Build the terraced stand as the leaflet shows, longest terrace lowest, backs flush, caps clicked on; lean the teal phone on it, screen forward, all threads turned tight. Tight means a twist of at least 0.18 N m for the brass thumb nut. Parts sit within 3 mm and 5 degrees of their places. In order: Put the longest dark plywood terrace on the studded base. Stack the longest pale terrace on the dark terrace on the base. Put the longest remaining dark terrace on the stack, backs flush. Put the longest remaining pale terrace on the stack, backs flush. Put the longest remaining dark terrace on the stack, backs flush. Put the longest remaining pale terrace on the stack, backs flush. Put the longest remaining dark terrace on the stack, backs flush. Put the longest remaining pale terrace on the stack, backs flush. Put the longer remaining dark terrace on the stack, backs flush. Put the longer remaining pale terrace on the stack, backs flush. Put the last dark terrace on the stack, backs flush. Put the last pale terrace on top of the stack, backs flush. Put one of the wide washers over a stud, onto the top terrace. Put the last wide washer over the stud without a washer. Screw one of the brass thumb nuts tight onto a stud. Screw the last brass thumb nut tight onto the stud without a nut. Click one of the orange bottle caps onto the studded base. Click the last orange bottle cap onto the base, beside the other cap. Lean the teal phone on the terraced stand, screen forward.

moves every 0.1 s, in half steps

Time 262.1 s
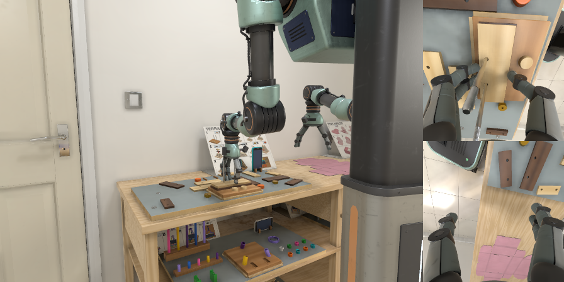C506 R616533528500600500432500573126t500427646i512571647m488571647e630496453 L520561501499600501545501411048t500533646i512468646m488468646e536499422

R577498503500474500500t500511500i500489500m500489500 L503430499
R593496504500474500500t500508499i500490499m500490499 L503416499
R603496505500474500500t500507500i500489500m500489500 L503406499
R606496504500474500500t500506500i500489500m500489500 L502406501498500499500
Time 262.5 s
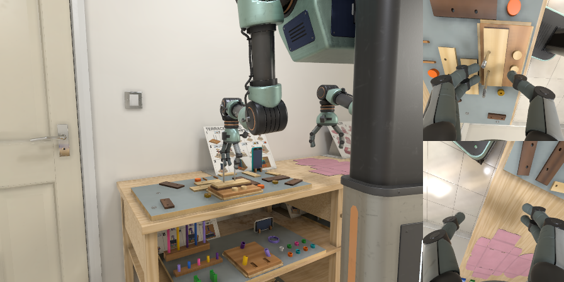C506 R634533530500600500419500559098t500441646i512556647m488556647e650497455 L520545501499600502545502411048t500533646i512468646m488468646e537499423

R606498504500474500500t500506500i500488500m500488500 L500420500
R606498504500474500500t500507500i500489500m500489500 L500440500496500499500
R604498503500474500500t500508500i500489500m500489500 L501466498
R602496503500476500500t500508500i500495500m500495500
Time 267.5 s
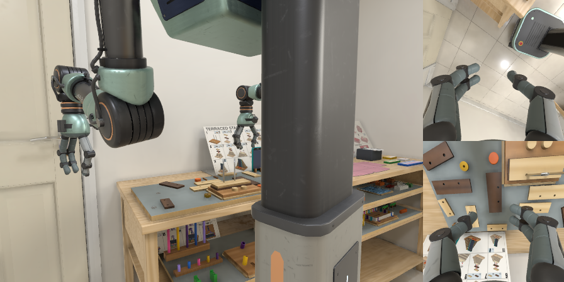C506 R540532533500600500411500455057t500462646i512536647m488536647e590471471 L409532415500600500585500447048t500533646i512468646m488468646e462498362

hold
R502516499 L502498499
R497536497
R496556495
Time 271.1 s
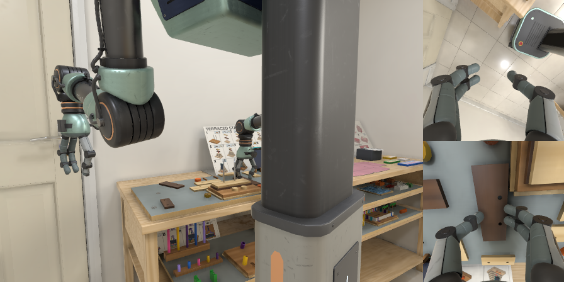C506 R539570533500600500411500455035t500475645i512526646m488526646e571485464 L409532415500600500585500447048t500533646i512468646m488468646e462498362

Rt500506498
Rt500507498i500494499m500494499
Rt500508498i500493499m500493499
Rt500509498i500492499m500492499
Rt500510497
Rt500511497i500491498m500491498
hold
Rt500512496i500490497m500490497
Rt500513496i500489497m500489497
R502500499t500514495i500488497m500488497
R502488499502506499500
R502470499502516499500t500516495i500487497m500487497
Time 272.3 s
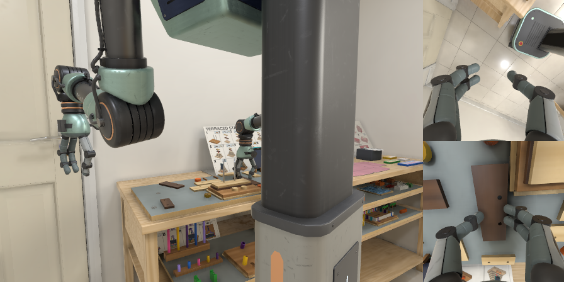C506 R539569533500600500410500457034t500474645i512526646m488526646e572485464 L409532416500600500585500447048t500533646i512468646m488468646e462498362

R500444497500538500500
R500426494500556500500t500518494i500486496m500486496
R498410491500566500500
R494404487500568500500t500519493i500484495m500484495
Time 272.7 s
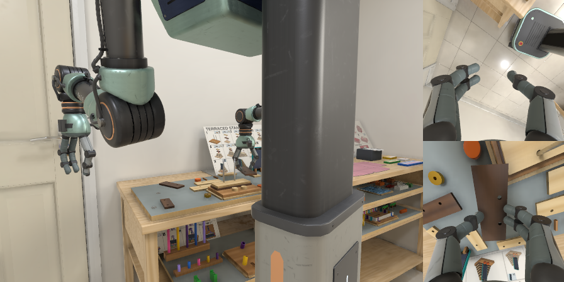C506 R539555532500600501400500491034t500475645i512526647m488526646e580482465 L409532416500600500585500447048t500533646i512468646m488468646e462498362

R486404478500568500500
R477414464497568500500
R465432445497568500500
R455448430500568500500
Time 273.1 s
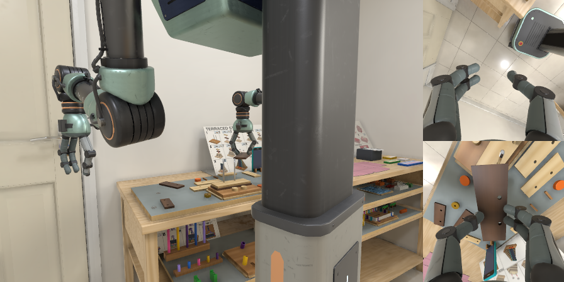C506 R535537525501600500408501540034t500474645i512526647m488526646e587477466 L409532416500600499585500447048t500533646i512468646m488468646e462498362

R449466420500568500500
R447478419500568500500
R451494423500568500500
R456504432500566500500
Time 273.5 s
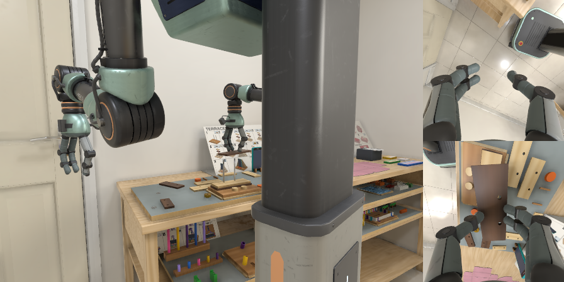C506 R524533509501600500439500579034t500474645i512526647m488526646e584484458 L409532415500600499585500447048t500533646i512468646m488468646e462498362

R470514454500540500500
R485520473498516501500
R495514488
hold
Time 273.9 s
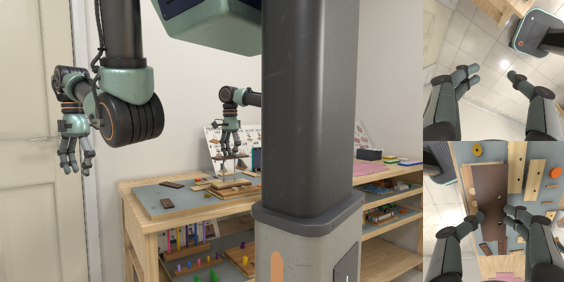C506 R520536502501600500455501589034t500474645i512526647m488526646e580489452 L409532416500600500585500447048t500533646i512468646m488468646e462498362

hold
hold
R502498496
R503496495503500500500
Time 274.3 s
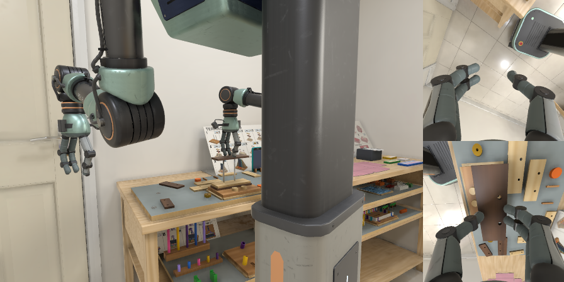C506 R520536502501600500455501589034t500474645i512526647m488526646e580489452 L409532416500600500585500447048t500533646i512468646m488468646e462498362

R503496495
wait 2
R502498499
hold
R502500496
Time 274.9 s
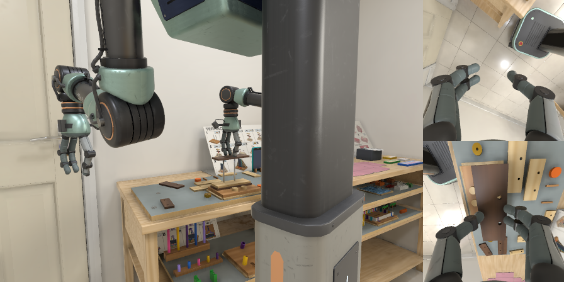C506 R520536502500600501455500589034t500474645i512526647m488526646e581489452 L409532416500600500585500447048t500533646i512468646m488468646e462498362

R502502496501500502500
R500504497
R500506497
R500508497
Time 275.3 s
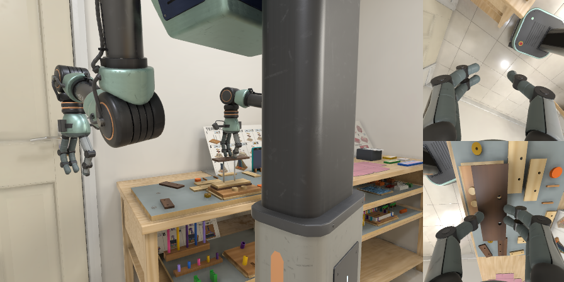C506 R520538502500600501455499589034t500474645i512526647m488526646e581489451 L409532416500600500585500447048t500533646i512468646m488468646e462498362

R500508497
R500508497
R500508497
R500508497
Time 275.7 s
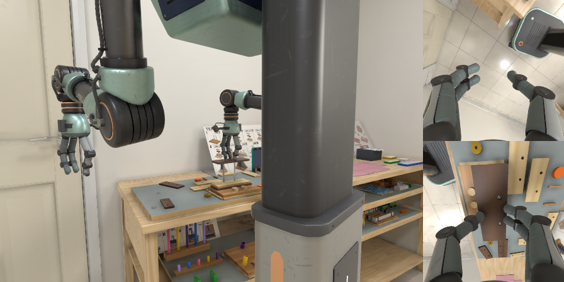C506 R520540502500600501455499589034t500474645i512526647m488526646e580489450 L409532416500600500585500447048t500533646i512468646m488468646e462498362

R500508497
R500508497
R500506497
R500506497
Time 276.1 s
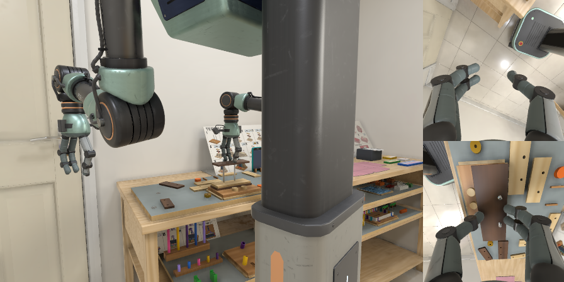C506 R520542502500600501455499589034t500474645i512526647m488526646e580490449 L409532416500600500585500447048t500533646i512468646m488468646e462498362

R502506499
R502504499
hold
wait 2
R500498497
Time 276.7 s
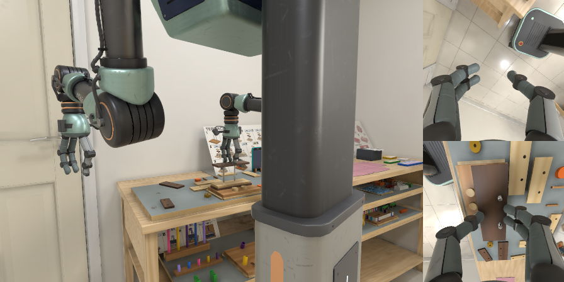C506 R520543502500600501455499589034t500474645i512526647m488526646e580490449 L409532416500600500585500447048t500533646i512468646m488468646e462498362

R500502497
R500522497
R500546497
R500564497
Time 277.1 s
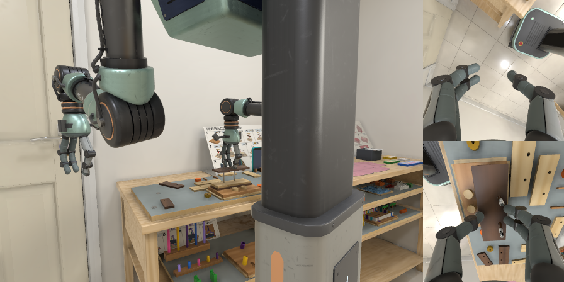C506 R520550502500600501455499589034t500474645i512526647m488526646e578492447 L409532416500600500585500447048t500533646i512468646m488468646e462498362

R500568497
R502558499500500500500
R500536500
R499516498
